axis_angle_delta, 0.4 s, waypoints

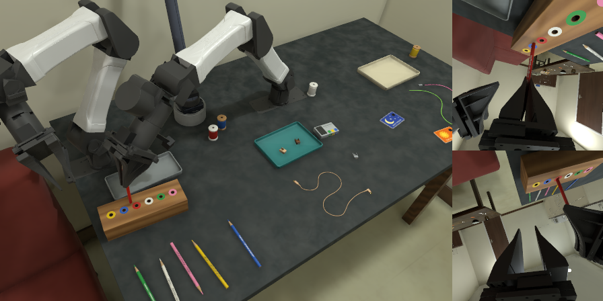R 226 -386 910, 84 22 -50, -17 97 15, 28. L 269 -272 890, 27 -74 -62, 94 35 -1, 6. Camera 771 -318 1507, -58 34 -74, 48 88 3

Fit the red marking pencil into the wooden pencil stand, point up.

right position: 0.2 0.4 0.2; rotation: -0.11 -0.73 0.67 2.0
left position: 0.1 -0.1 0.1; gripper: 0.0
